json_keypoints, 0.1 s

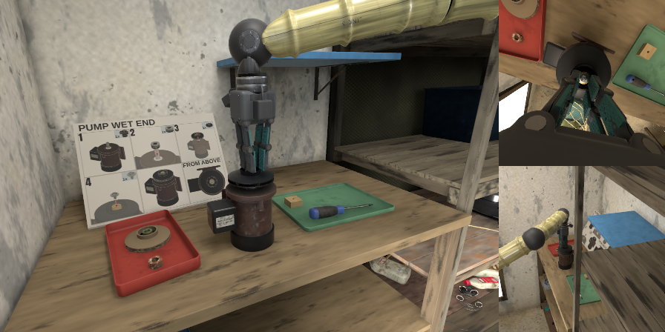R 847 -6 203, 1 0 -100, -11 -99 0, 17. Camera 392 316 365, 79 -54 -30, -57 -82 -3
{"arm": {"points": [846.3, -5.9, 322.6, 849.2, 12.7, 202.6, 845.1, -24.5, 202.6]}}

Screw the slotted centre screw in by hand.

{"arm": {"points": [847.9, -12.9, 322.2, 841.2, 4.9, 202.2, 853.9, -30.3, 202.2]}}
